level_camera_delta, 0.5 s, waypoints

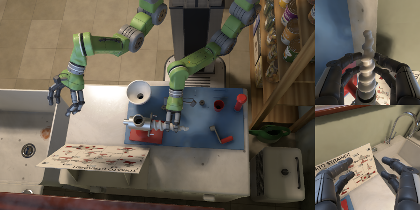R -456 1017 375, -46 58 -68, -83 0 56, 64, tips 18 -40 147, 18 40 146, -18 40 146, -18 -40 146. L -62 1288 360, -13 64 -75, -10 -77 -64, 22, tips 18 19 145, 18 -19 145, -18 -23 146, -18 23 145. Base. Camera 1424, -9 94 34, 99 10 0

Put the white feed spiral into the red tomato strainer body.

R500500500500500500501t500500500i500500500m500500500r500500500 L474500504500500501485t500477490i500537480m500543474r500459478 B500500500
